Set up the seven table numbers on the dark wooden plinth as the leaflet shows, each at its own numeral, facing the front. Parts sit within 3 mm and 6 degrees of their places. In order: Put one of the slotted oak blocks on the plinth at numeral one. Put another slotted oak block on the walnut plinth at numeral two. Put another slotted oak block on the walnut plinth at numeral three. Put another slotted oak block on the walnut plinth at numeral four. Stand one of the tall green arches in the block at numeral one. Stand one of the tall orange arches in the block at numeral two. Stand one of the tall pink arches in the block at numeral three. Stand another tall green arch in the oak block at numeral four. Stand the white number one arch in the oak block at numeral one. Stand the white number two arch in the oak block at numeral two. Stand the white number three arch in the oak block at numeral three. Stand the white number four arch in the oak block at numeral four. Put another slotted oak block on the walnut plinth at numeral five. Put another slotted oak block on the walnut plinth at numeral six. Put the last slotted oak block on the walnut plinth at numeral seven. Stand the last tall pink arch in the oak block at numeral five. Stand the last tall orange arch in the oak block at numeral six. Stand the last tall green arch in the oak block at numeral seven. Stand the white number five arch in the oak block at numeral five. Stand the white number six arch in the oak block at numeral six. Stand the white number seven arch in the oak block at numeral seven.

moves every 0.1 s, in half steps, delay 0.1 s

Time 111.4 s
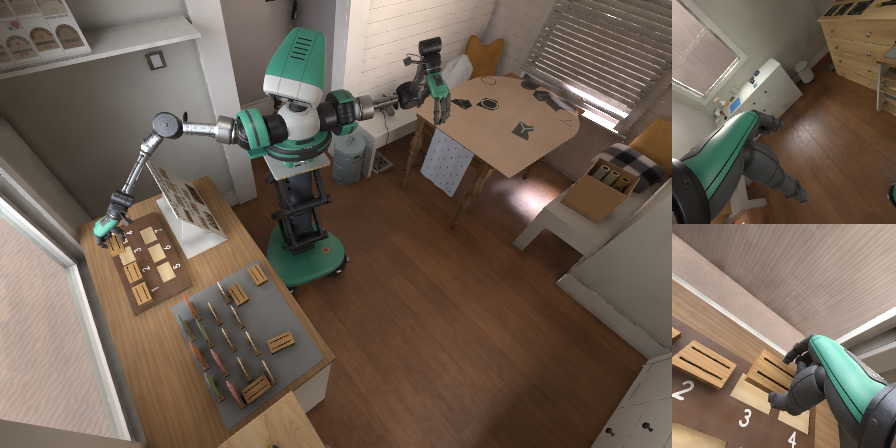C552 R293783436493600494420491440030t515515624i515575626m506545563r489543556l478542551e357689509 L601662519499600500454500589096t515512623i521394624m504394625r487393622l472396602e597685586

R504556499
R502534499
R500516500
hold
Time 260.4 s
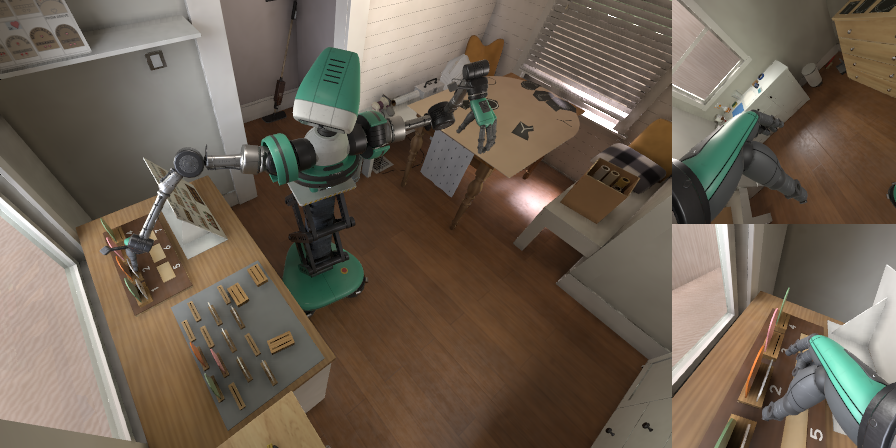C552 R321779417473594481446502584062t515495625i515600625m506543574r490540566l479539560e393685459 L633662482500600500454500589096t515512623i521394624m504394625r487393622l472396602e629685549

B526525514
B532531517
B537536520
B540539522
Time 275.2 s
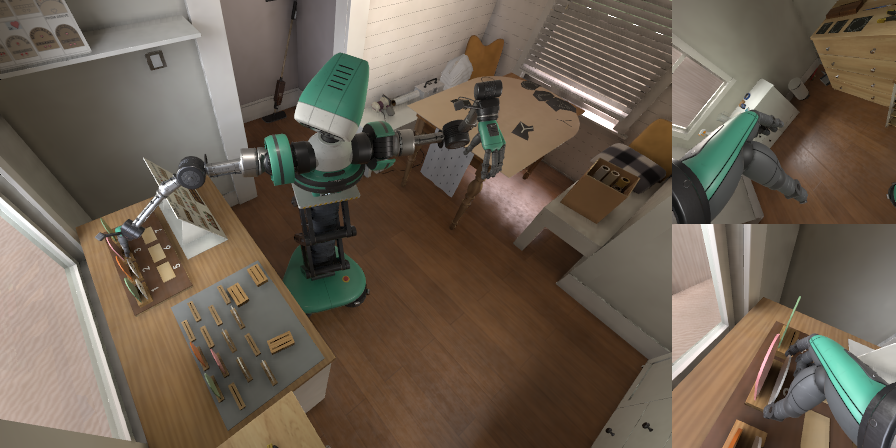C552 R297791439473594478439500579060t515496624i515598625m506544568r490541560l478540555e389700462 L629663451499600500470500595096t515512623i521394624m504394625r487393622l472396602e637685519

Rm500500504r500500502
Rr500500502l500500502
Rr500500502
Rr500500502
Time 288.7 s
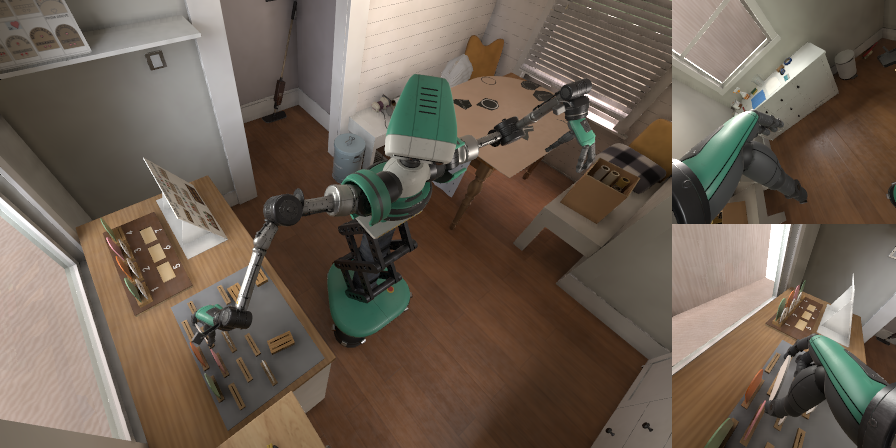C552 R413753339470592475429496570049t515502625i515589625m506544566r490542559l478540554e475679406 L709663464499600500441500581096t515512623i521394624m504394625r487393622l472396602e693685530

B469480483
B466479481
B463477480
B460475479
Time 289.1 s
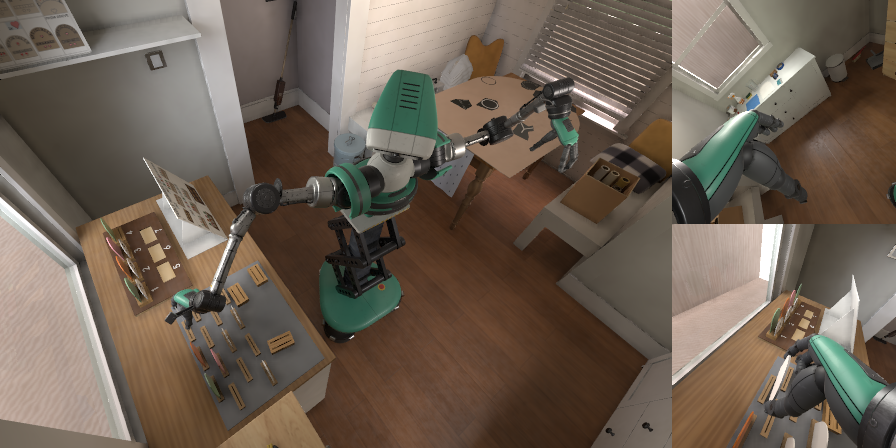C552 R392753353469592476432496574049t515502625i515589625m506544566r490542559l478540554e457679417 L693663463499600500445500584096t515512623i521394624m504394625r487393622l472396602e681685531

B458474478
B457473477
B457472477
B456472477
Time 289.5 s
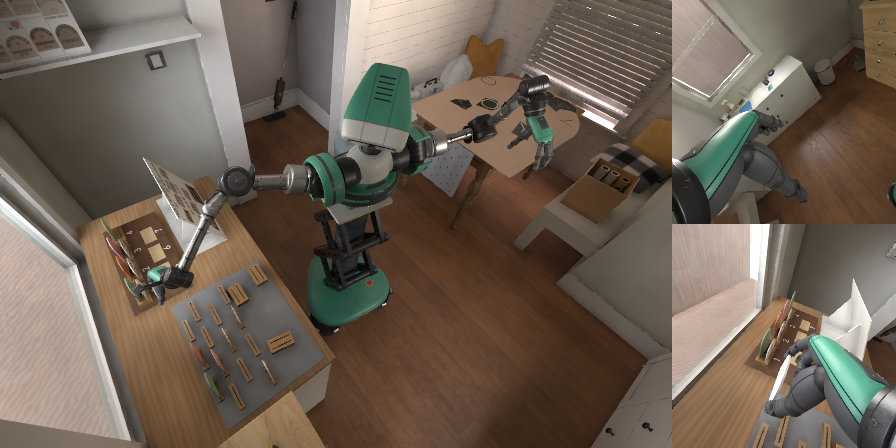C552 R368753372467592478437496577049t515502625i515589625m506544566r490542559l478540554e434679434 L675663464499600500450500587096t515512623i521394624m504394625r487393622l472396602e665685532

B456473477
B456473477
B457473477
B459474478
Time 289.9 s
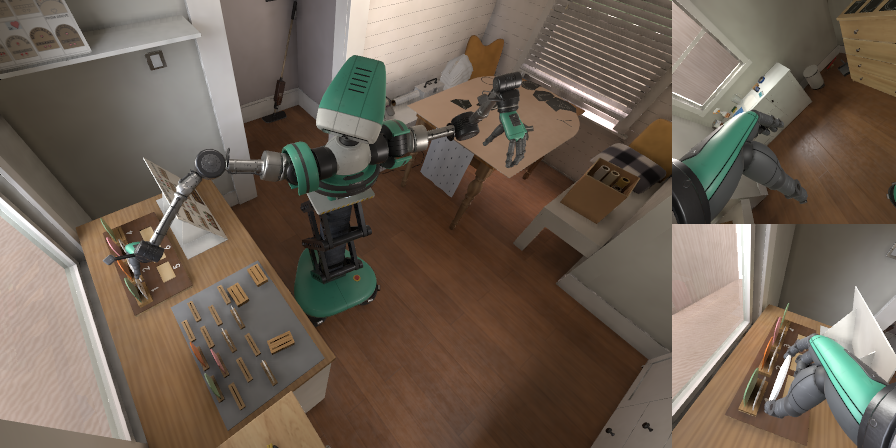C552 R337753399466592481443496582049t515502625i515589625m506544566r490542559l478540554e410679453 L650663466499600500457500590096t515512623i521394624m504394625r487393622l472396602e648685534

B461476479
B464477481
B467479482
B470481484
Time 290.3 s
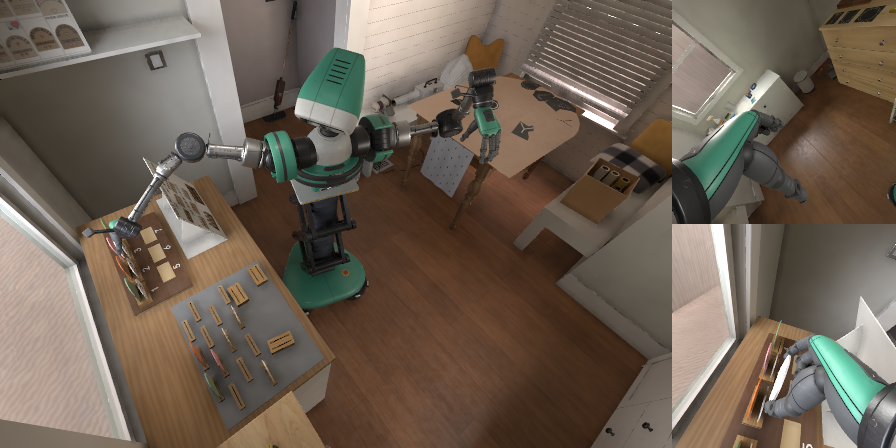C552 R313754422465592483448496586049t515502625i515589625m506544566r490542559l478540554e390679472 L630662470499600500463500593096t515512623i521394624m504394625r487393622l472396602e632685537

B473483486
B478486488
R502498499501500502500 B482488490
B486491493
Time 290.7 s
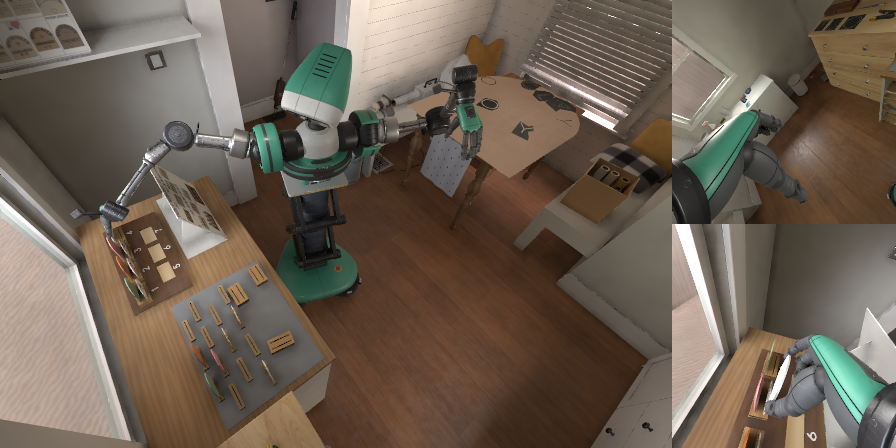C552 R298754439464592484452496588049t515502625i515589625m506544566r490542559l478540554e377679485 L616662473499600500467500595096t515512623i521394624m504394625r487393622l472396602e622685540

Rt501506500 B491494495
B495497497
hold
hold
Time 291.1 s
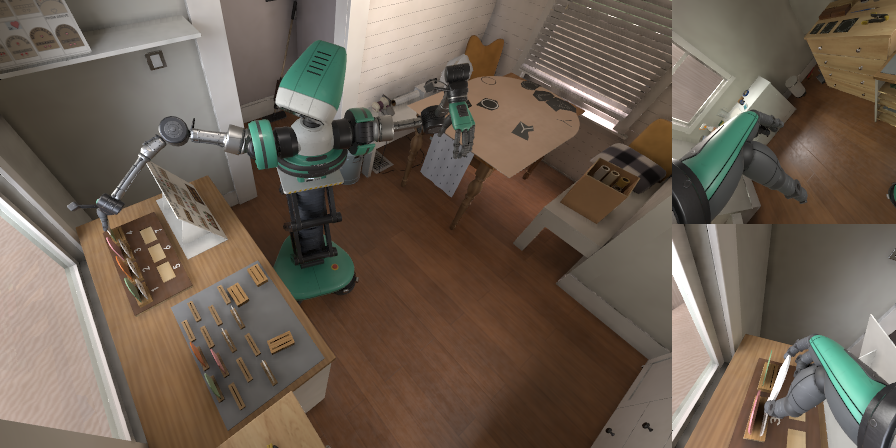C552 R292754446463592485454496589049t515502625i515589625m506544566r490542559l478540554e372679490 L611662474499600500469500595096t515512623i521394624m504394625r487393622l472396602e618685541

hold
hold
hold
R493510510500498500500
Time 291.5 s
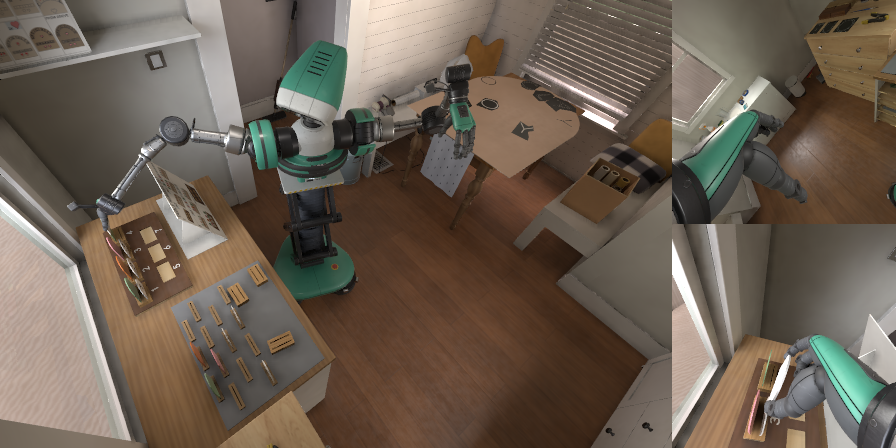C552 R293753446463592485454496589049t516502624i515589625m506544566r490542559l478540554e372679490 L612663474499600500469500595096t515512623i521394624m504394625r487393622l472396602e618685541

R486520522501494502500
R477532532502492504500
R471542542502490504500
R466554551502488504500
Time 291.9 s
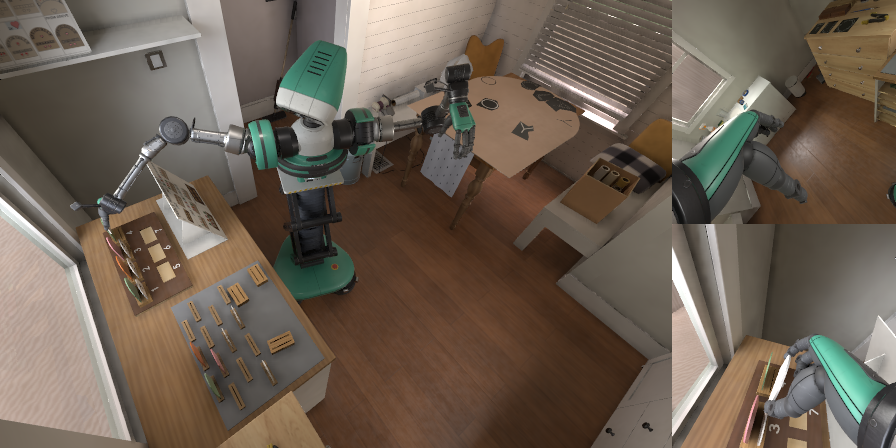C552 R290758450462591485451494587049t516502624i515589625m506544566r490542559l478540554e372679491 L612663474499600500469500595096t515512623i521394624m504394625r487393622l472396602e618685541

R463560554500486504500
R464564552501488506500
R471566546503490505500
R483564530
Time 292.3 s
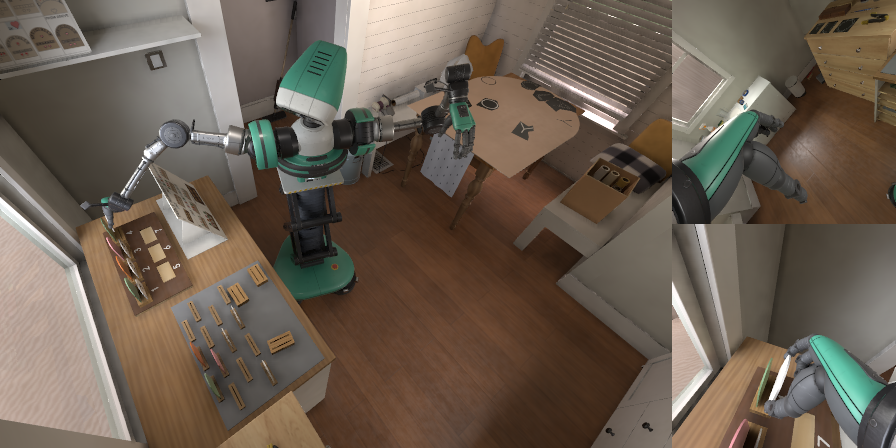C552 R282771461461590481443492582049t516502624i515589625m506544566r490542559l478540554e371683491 L612663474499600500469500595096t515512623i521394624m504394625r487393622l472396602e618685541

R494558511501498502500
R498542501
R500526500
R503512501
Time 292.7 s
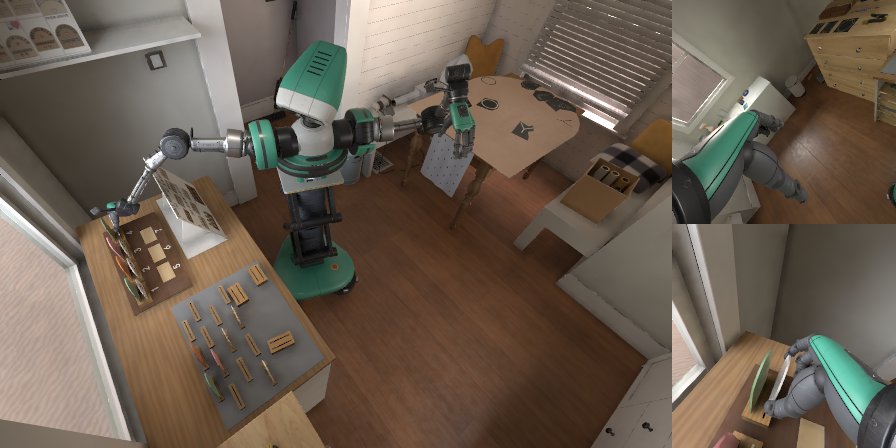C552 R279783464460590481441491580049t516502624i515589625m506544566r490542559l478540554e371690487 L612663474499600500469500595096t515512623i521394624m504394625r487393622l472396602e618685541

R501504502
hold
hold
hold
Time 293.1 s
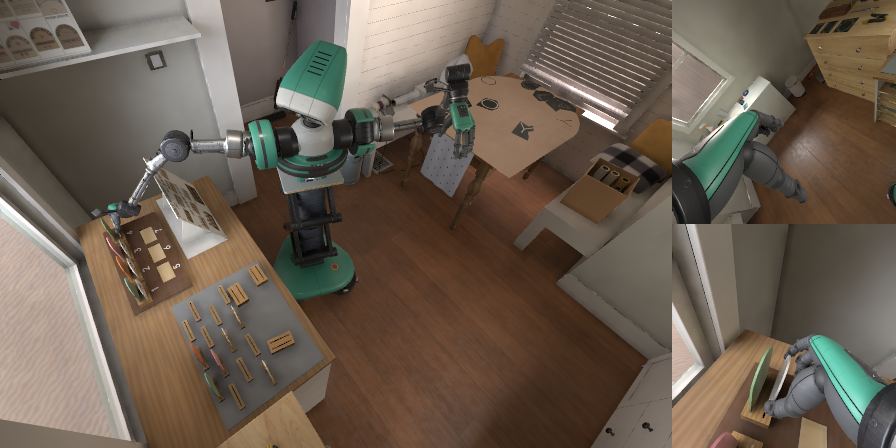C552 R280785465460590481441490580049t516502624i515589625m506544566r490542559l478540554e371691486 L612663474499600500469500595096t515512623i521394624m504394625r487393622l472396602e618685541

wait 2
R500500500
R500502500501498497500
R500504500
R500508500
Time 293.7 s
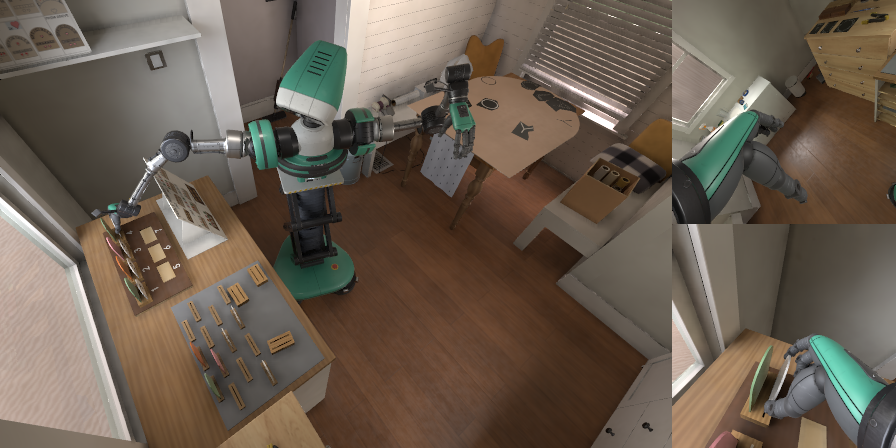C552 R280785465461590481440491580049t516502624i515589625m506544566r490542559l478540554e371692486 L612663474499600500469500595096t515512623i521394624m504394625r487393622l472396602e618685541

R500508500
R500508500
R499506498
R503506497
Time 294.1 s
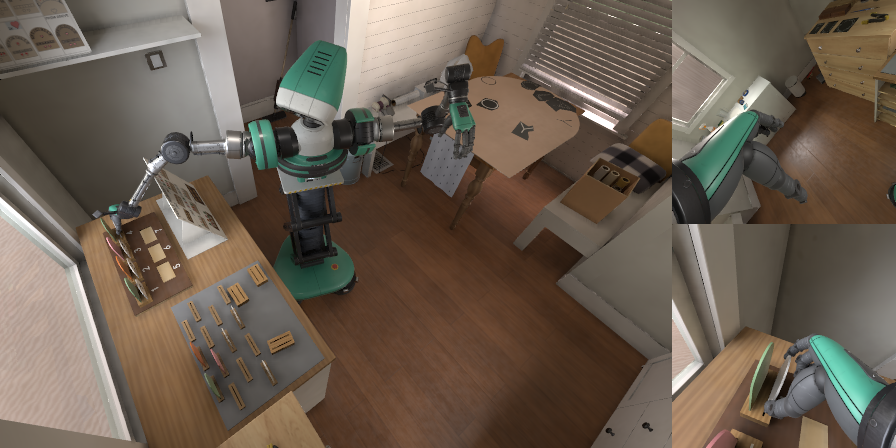C552 R280787464461590481440491579049t516502624i515589625m506544566r490542559l478540554e371693485 L612663474499600500469500595096t515512623i521394624m504394625r487393622l472396602e618685541

R505504496
R506502493
R505500491
R505500491
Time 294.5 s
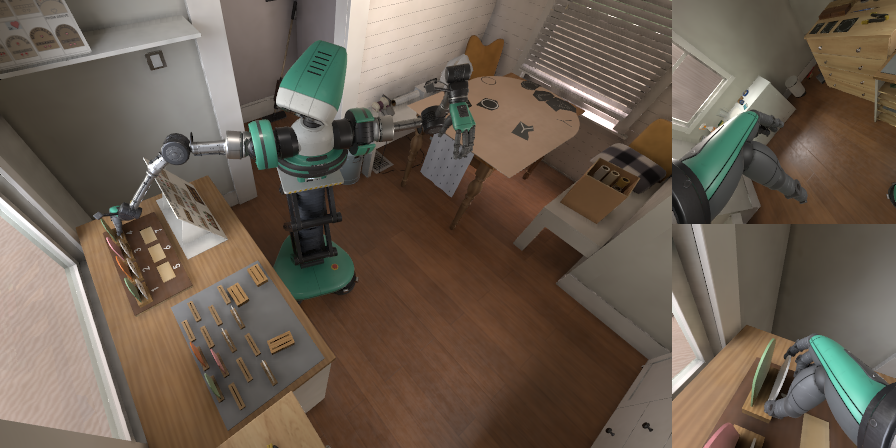C552 R280788463461590481440491579049t516502624i515589625m506544566r490542559l478540554e371694485 L612663474499600500469500595096t515512623i521394624m504394625r487393622l472396602e618685541

R504500494499500498500
R502502495498500496500
R497502497498500492500
R494502501496500486500
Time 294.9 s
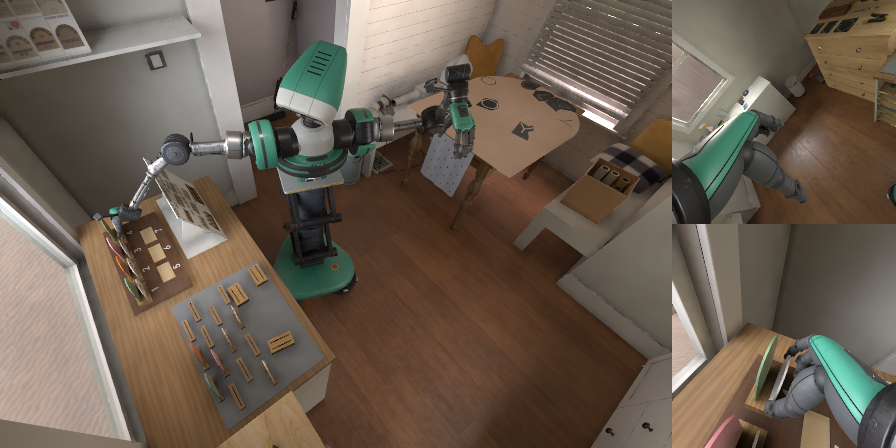C552 R281788462463591481440493579049t516502624i515589625m506544566r490542559l478540554e371694485 L612663474499600500469500595096t515512623i521394624m504394625r487393622l472396602e618685541

R491502504496500486500
R493502503498498486500
R495502503499498489500
hold
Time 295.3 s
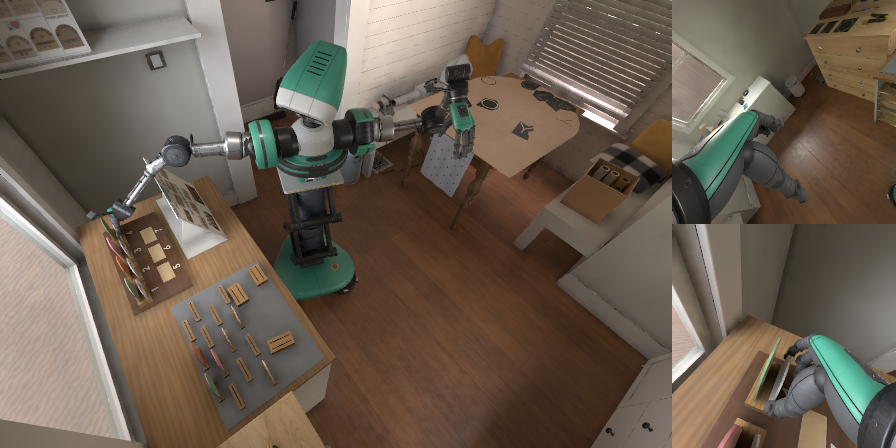C552 R280789462473594478439501579049t516502624i515589625m506544566r490542559l478540554e371696484 L612663474499600500469500595096t515512623i521394624m504394625r487393622l472396602e618685541

hold
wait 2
R500504500
R500506500
R500508500
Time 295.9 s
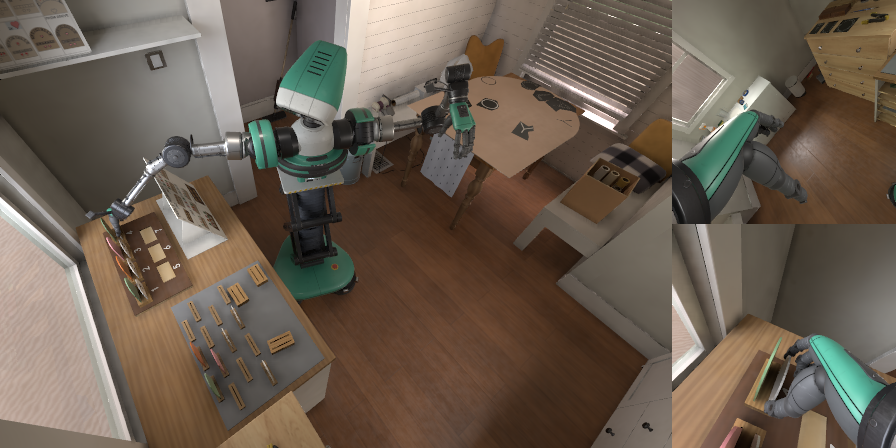C552 R280790462474594478439501579049t516502624i515589625m506544566r490542559l478540554e371697484 L612663474499600500469500595096t515512623i521394624m504394625r487393622l472396602e618685541

R500508500
hold
R500504500t499505500i500496500
Rt500501500i500498500
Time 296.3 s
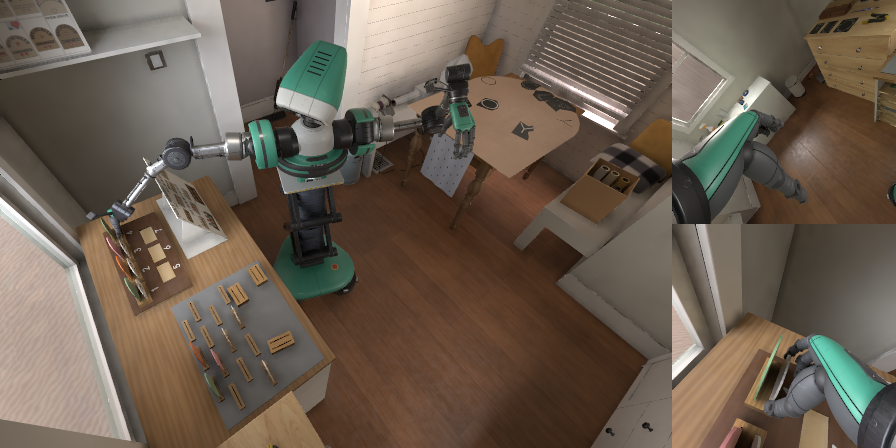C552 R279791462474594478439501579049t516502624i515589625m506544566r490542559l478540554e371698483 L612663474499600500469500595096t515512623i521394624m504394625r487393622l472396602e618685541

Rt500499500i500501500
Rt500498500i500501500
Rt500498500i500502500
Rt500497500i500502500
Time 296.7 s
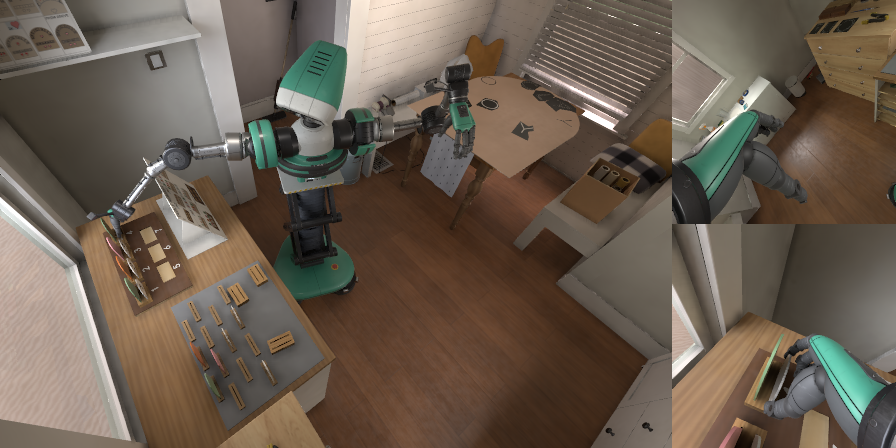C552 R279791462474594478439501579051t516501624i515591625m506544566r490542559l478540554e371698483 L612663474499600500469500595096t515512623i521394624m504394625r487393622l472396602e618685541

Rt500495500i500506500m500500501r500500501l500500501
Rt499494500i500508500m500500504r500500503l501499502
Rt499496500i500506500m500500506r500500504l501498503
Rm500500506l501498503
hold
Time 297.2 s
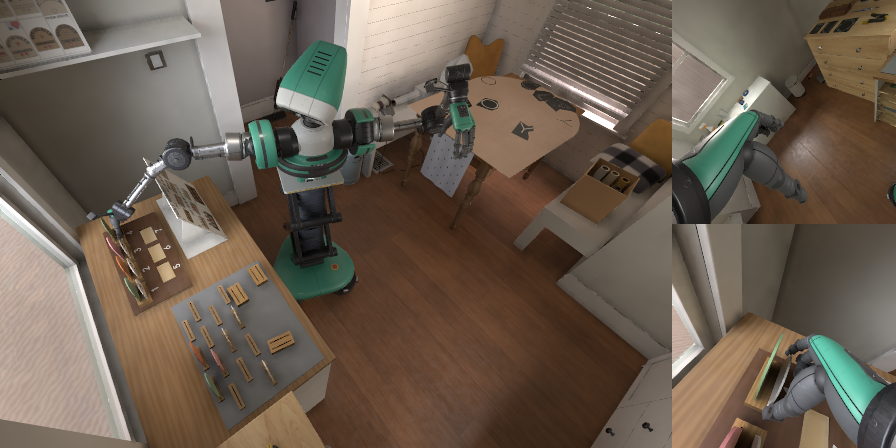C552 R279791462474594478439501579062t515494624i515600625m506544570r490541561l479539556e371698483 L612663474499600500469500595096t515512623i521394624m504394625r487393622l472396602e618685541

Rm500500502r499500502l500500502
hold
Rr500500502
Rl500501501
R500498500r500499501
R500484500r500499501
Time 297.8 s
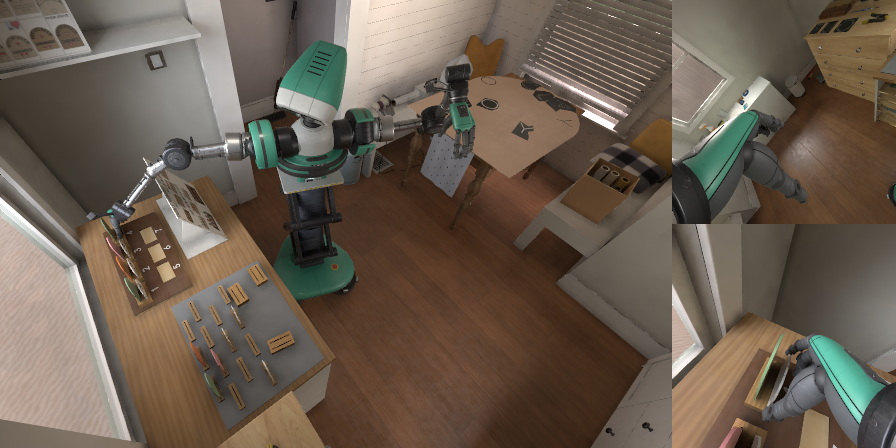C552 R279791462474594478439501579063t515494624i515600625m506544574r490541565l479538559e371698483 L612663474499600500469500595096t515512623i521394624m504394625r487393622l472396602e618685541

R500468500
R500452500
R504442500
R526438499507490497500
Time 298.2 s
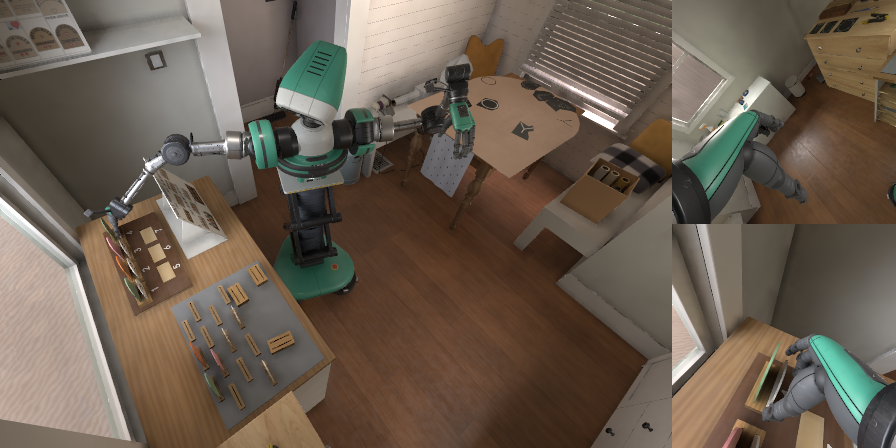C552 R279785462473594479439501579063t515494624i515600625m506544574r490540566l478539559e370693486 L612663474499600500469500595096t515512623i521394624m504394625r487393622l472396602e618685541

R551440496517480494500t500504500i500496500
R564444495521476493500t500509500i500490500
R568450495521476493500t500508501i500493501
R568456495521474493500t500506501i500494501m500500499r500500499l500500499
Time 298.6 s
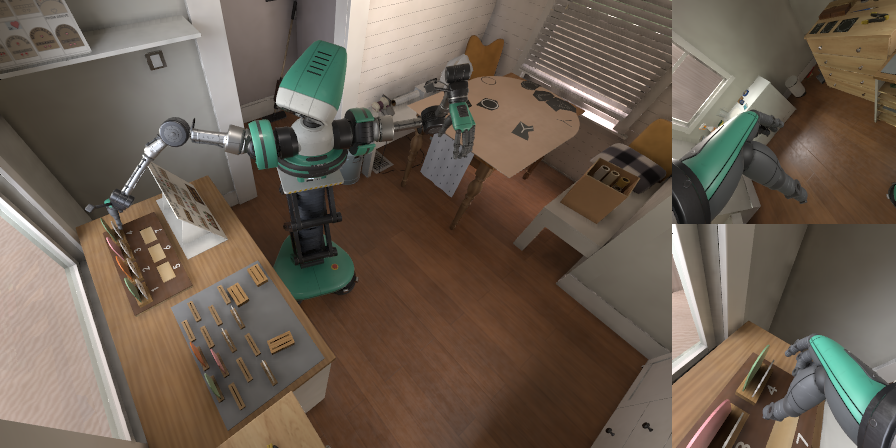C552 R289772462478597485430495571056t515498624i515595625m506544574r490540566l479539559e372679493 L612663474499600500469500595096t515512623i521394624m504394625r487393622l472396602e618685541

R568460495521474493500t500502500i500498500m500500501r500500501l500500501
R569462497523476492500t500502499
R571462496522476490500i500499499m500500501r500500501l501500501
R571464496522474490500t500503500i500498500
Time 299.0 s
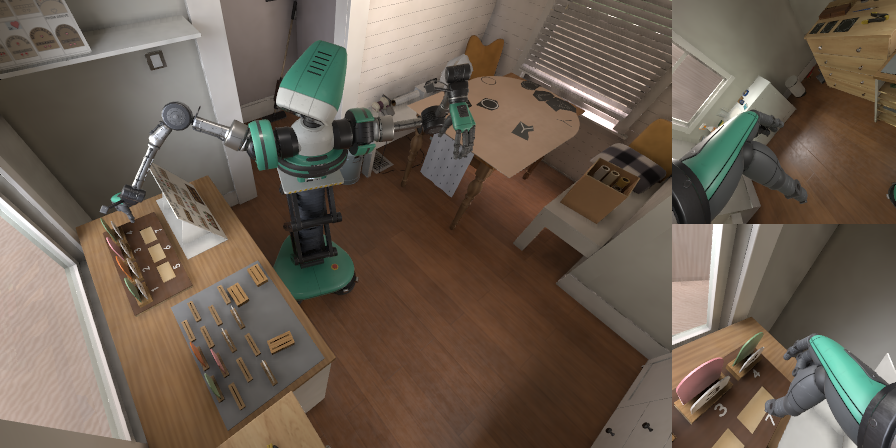C552 R304763461484599498418488556048t515504625i515589626m506543574r490540566l478539560e377666498 L612663474499600500469500595096t515512623i521394624m504394625r487393622l472396602e618685541

R569464497521474493500t500504500i500495500m500500499r500500499l500500499
R560468497519478493500t500502500i500498500r500499500
R551474496516482492500t500504500i500496500r500500499l500500499
R539484498513486494500t500499500i500501500r500500501l501500500
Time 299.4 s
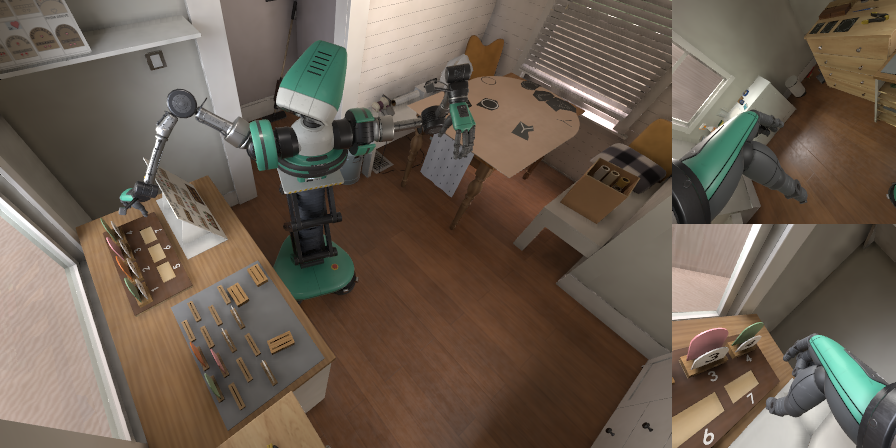C552 R317756461488599509409485539043t515507624i515586626m506544574r490540566l479539560e382657502 L612663474499600500469500595096t515512623i521394624m504394625r487393622l472396602e618685541

R524490500509492496500t500499500
R511494499m500500501
hold
hold
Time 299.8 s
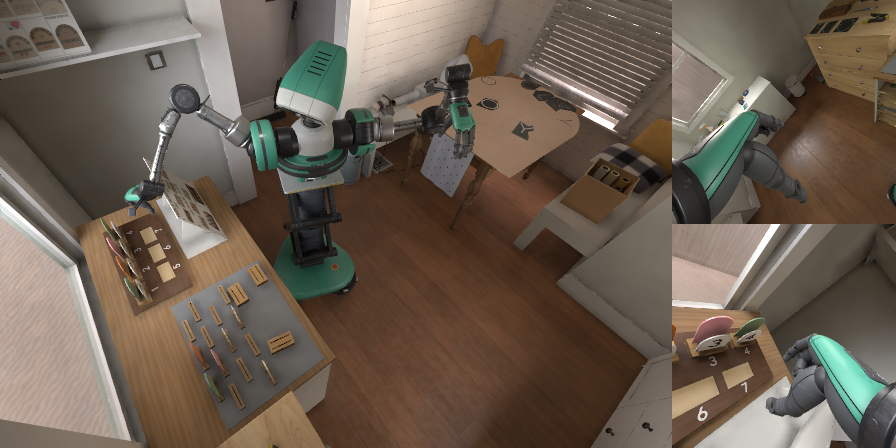C552 R325752461490598516406485530043t515507624i515586625m506543574r490540567l479539559e385654503 L612663474499600500469500595096t515512623i521394624m504394625r487393622l472396602e618685541

B500501501
B504507509
Rr500500499 B512518525
B519530541
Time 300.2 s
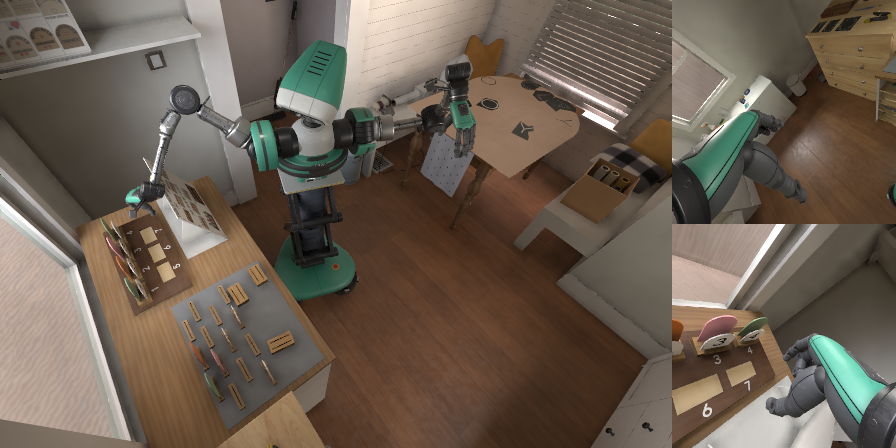C552 R327753457491598516405486528043t515507624i515586625m506543575r490540567l479539559e386654501 L613662476500600500467500594096t515512623i521394624m504394625r487393622l472396602e619685543

B524540554
B528546562
B529548565
B527545562
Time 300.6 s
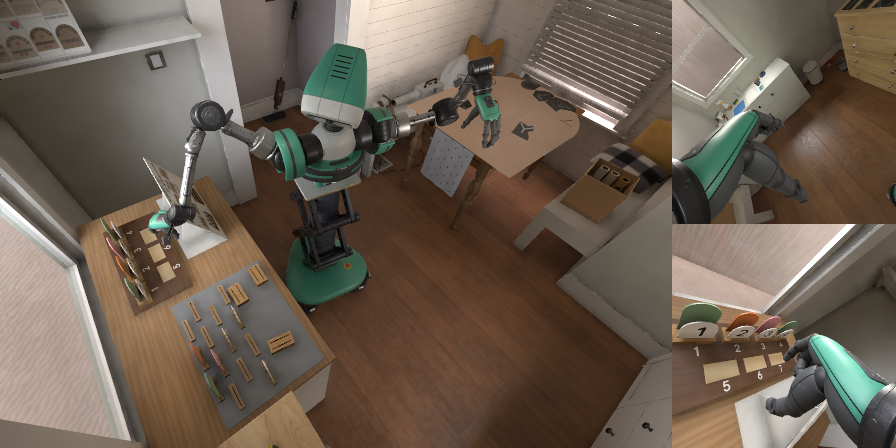C552 R363752425487598514402486512044t515506624i515586625m506543575r490540566l479539559e410654481 L643663492499600500452499587096t515512623i521394624m504394625r487393622l472396602e634685558

B523539553
B518529540
B511517524
hold
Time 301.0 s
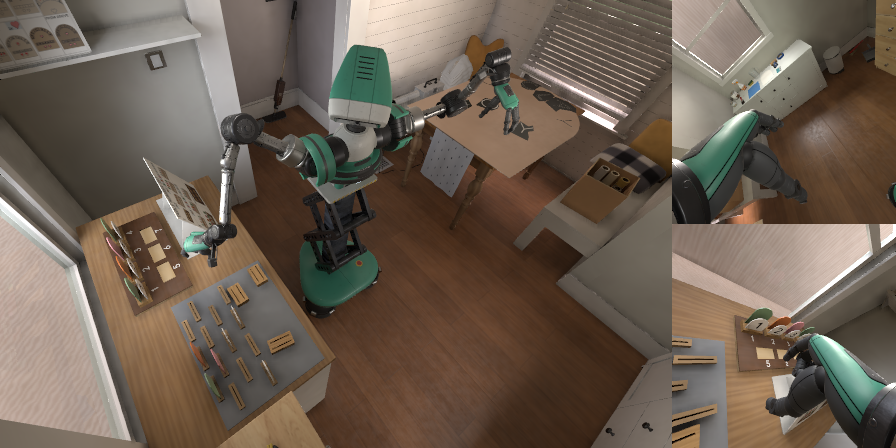C552 R395751406485598512401485498044t515506624i515586625m506543575r490540566l479539559e437654465 L663663510499600500440500580096t515512623i521394624m504394625r487393622l472396602e646685576

hold
hold
hold
hold
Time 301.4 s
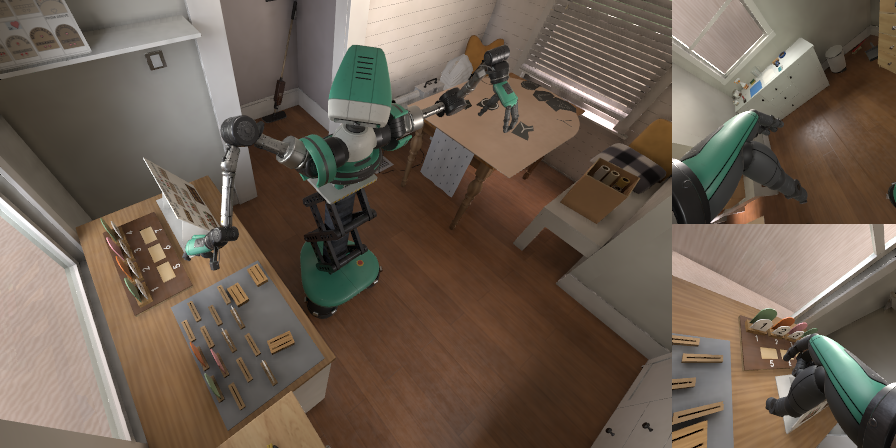C552 R396753404486598512401486497044t515506624i515586625m506543575r490540566l479539559e440654463 L662662512500600500439500579096t515512623i521394624m504394625r487393622l472396602e647685578

hold
hold
hold
hold
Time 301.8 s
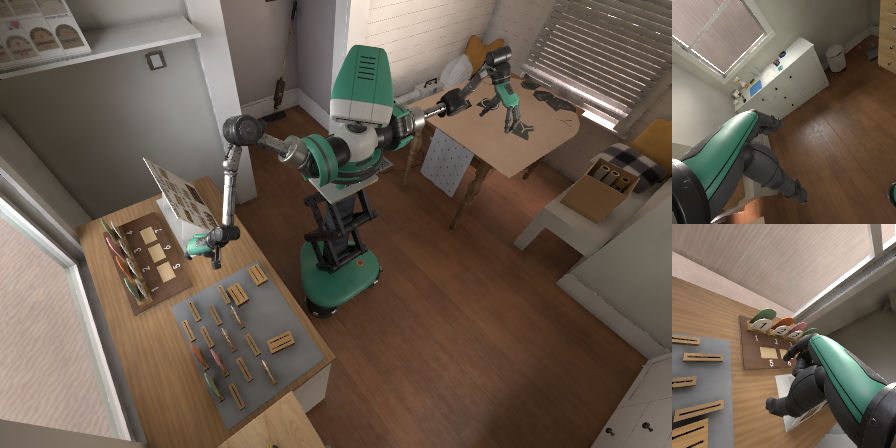C552 R398752404485598512401485497044t515506624i515586625m506543575r490540566l479539559e440654463 L664663512499600500439500579096t515512623i521394624m504394625r487393622l472396602e647685578

hold
R512508505504496500500
R527520508508490501500
R543534512514484501500
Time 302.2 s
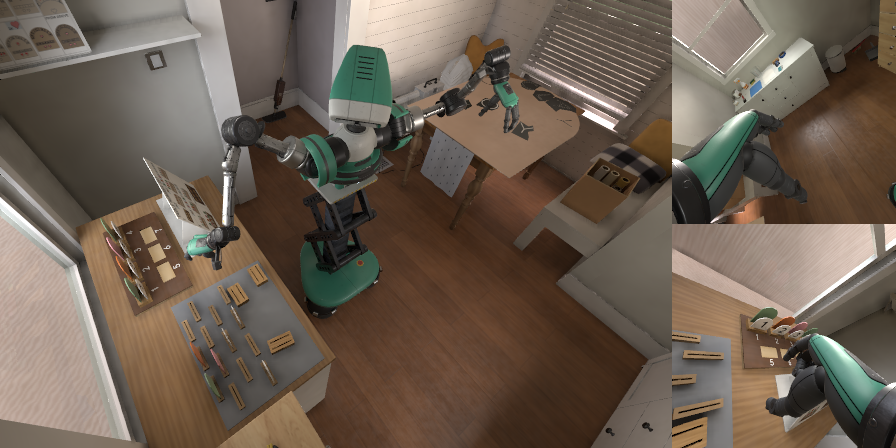C552 R398753404485598513401486495044t515506624i515586625m506543575r490540566l479539559e440654463 L663662512499600500439500579096t515512623i521394624m504394625r487393622l472396602e647685578

R554544515518480500500
R560552519520478500500
R566558520522476500500
R568558522522474502500
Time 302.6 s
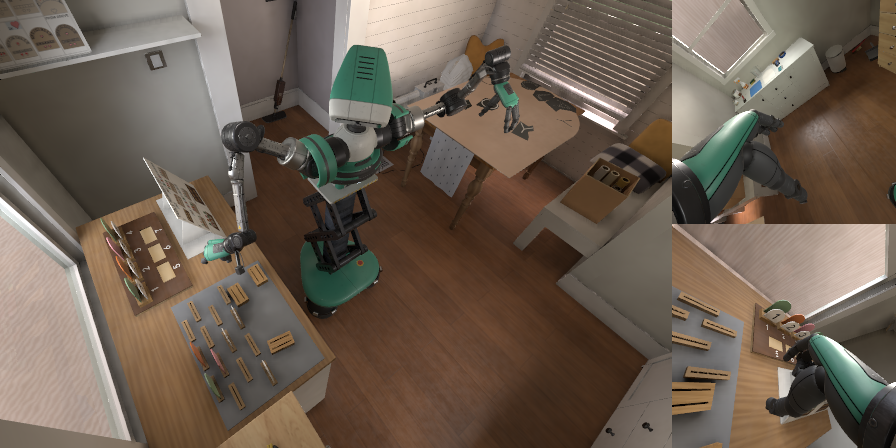C552 R411764409481595525404487477044t515506624i515586625m506543575r490540566l479539559e440655458 L663663512499600500439500579096t515512623i521394624m504394625r487393622l472396602e647685578

R568558522522474502500
R568560522522474500500
R568560522522476500500
R568560520522476500500
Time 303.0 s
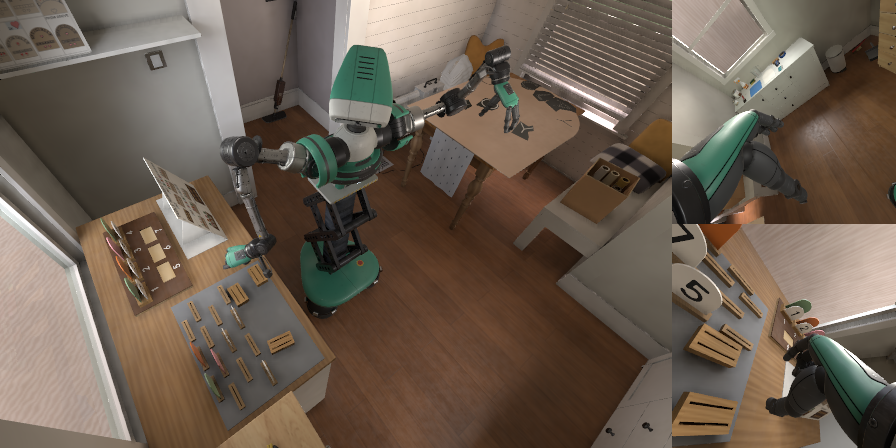C552 R426777414474590536410492457044t515506624i515586625m506543575r490540566l479539559e440663449 L664663512499600500439500579096t515512623i521394624m504394625r487393622l472396602e647685578

R566562520522476500500
R556560517518480500500
R541554514512484499500
R521540508506492499500
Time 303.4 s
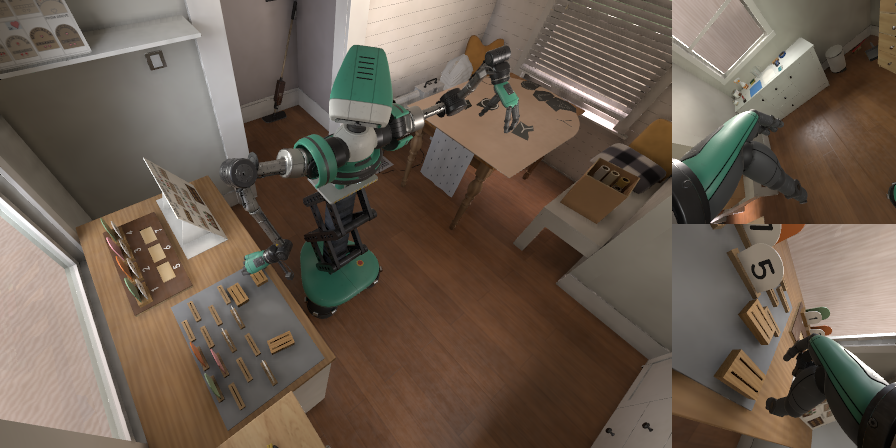C552 R439790418467583544419499442044t515506624i515586625m506543575r490540566l479539559e438676440 L664663512499600500439500579096t515512623i521394624m504394625r487393622l472396602e647685578

R506528503502498500500
R502516500
hold
hold
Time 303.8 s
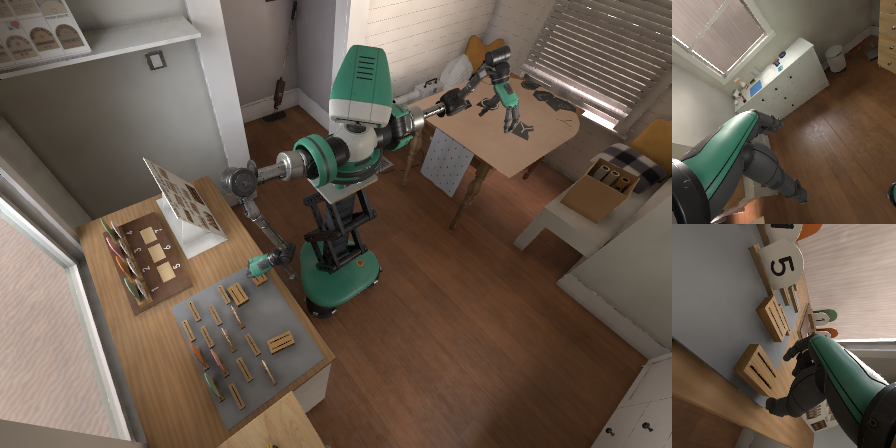C552 R440795418466583545420500440044t515506624i515586625m506543575r490540566l479539559e438684437 L663663512499600500439500579096t515512623i521394624m504394625r487393622l472396602e647685578

hold
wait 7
R500514496
R499528494502498500500
R499534494
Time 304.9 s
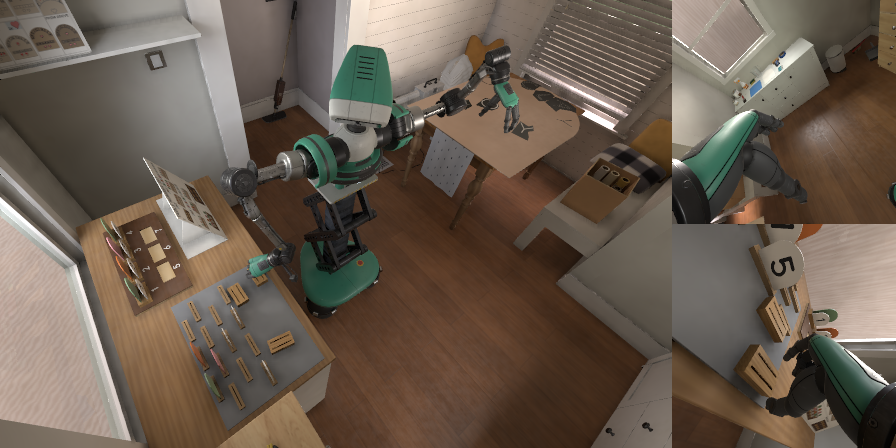C552 R440796418466583545420500440044t515506624i515586625m506543575r490540566l479539559e438685437 L664663512499600500439500579096t515512623i521394624m504394625r487393622l472396602e647685578

R500532496
R500524500
R500514502
hold
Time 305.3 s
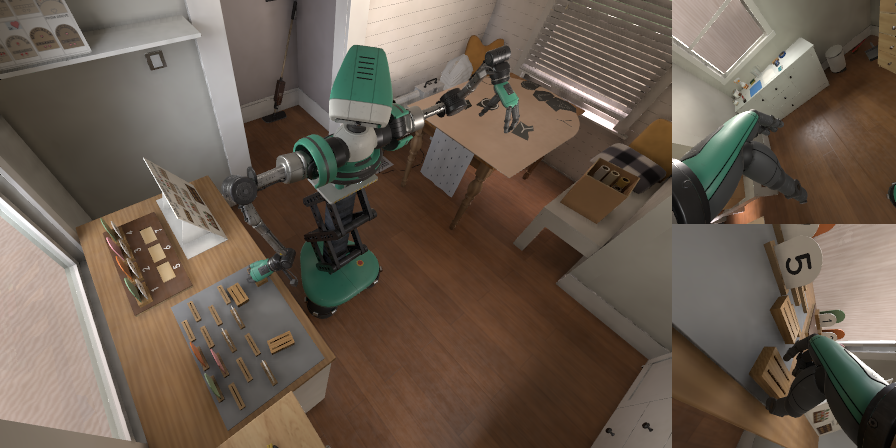C552 R440803417466582546421501439044t515506624i515586625m506543575r490540566l479539559e438692436 L663663512499600500439500579096t515512623i521394624m504394625r487393622l472396602e647685578

hold
Rt500503500i500497500
Rt500508500i500492500
Rt500512500i500489500
Rt500504500i500497500m500500499
